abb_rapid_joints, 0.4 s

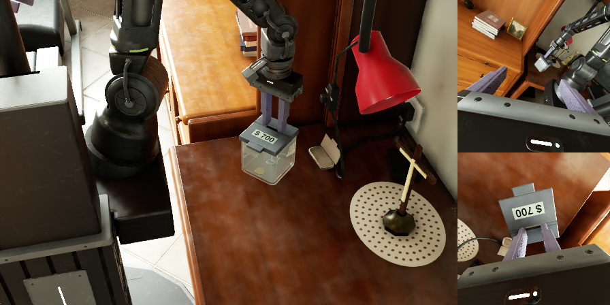R joints 110 -17 27 135 8 41 -39, 112 -500 130, 0 0 -100, 75 67 0, 31. L joints 61 59 89 102 -9 73 126, 422 38 344, -29 -88 -37, -92 16 36, 110. Torso joints 532. Camera -902 -195 1008, 72 -14 -68, -20 -98 -2
T_ROB_R: MoveAbsJ [109.6,-17.3,26.7,135.0,8.0,40.7,-39.4], vmax, fine, tool0;
T_ROB_R: g_MoveTo 31.1;
T_ROB_L: MoveAbsJ [61.0,58.5,89.3,102.4,-9.3,72.8,126.4], vmax, fine, tool0;
T_ROB_L: g_MoveTo 110.0;
Set_torso [531.9];

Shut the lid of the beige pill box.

T_ROB_R: MoveAbsJ [109.6,-17.0,28.0,130.7,2.9,44.1,-39.9], vmax, fine, tool0;
T_ROB_R: g_MoveTo 37.1;
